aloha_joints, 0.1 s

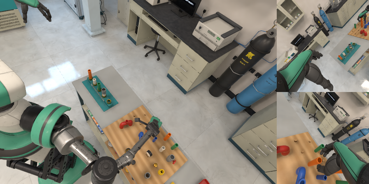R joints 79 120 -95 96 108 -37 -20, 287 -653 139, 0 0 -100, 98 -21 0, 35, tips 15 22 124, 24 71 126, 6 72 125, -10 40 66, -21 39 60. L joints 103 23 -33 71 80 -114 -3, 480 133 565, 0 0 -100, -62 78 0, 96, tips 15 12 123, 21 -106 124, 4 -106 125, -13 -107 122, -28 -104 102. Torso joints 331. Base. Camera -155 -541 1111, 57 4 -82, 27 -95 15
[1.798, 0.407, -0.575, 1.247, 1.400, -1.986, -0.060, 1.00, 0.015, 0.012, 0.123, 0.021, -0.106, 0.124, 0.004, -0.106, 0.125, -0.013, -0.107, 0.122, -0.028, -0.104, 0.102, 1.381, 2.088, -1.658, 1.680, 1.880, -0.644, -0.350, 0.36, 0.015, 0.022, 0.124, 0.024, 0.071, 0.126, 0.006, 0.072, 0.125, -0.010, 0.040, 0.066, -0.021, 0.039, 0.060, 0.331, 0.000, 0.000, 0.000]

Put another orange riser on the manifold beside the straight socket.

[1.798, 0.407, -0.575, 1.248, 1.400, -1.986, -0.060, 1.00, 0.015, 0.012, 0.123, 0.021, -0.106, 0.124, 0.004, -0.106, 0.125, -0.013, -0.107, 0.122, -0.028, -0.104, 0.102, 1.390, 2.065, -1.709, 1.657, 1.899, -0.603, -0.383, 0.27, 0.015, 0.025, 0.124, 0.024, 0.065, 0.126, 0.006, 0.067, 0.125, -0.010, 0.040, 0.066, -0.021, 0.039, 0.060, 0.331, 0.000, 0.000, 0.000]
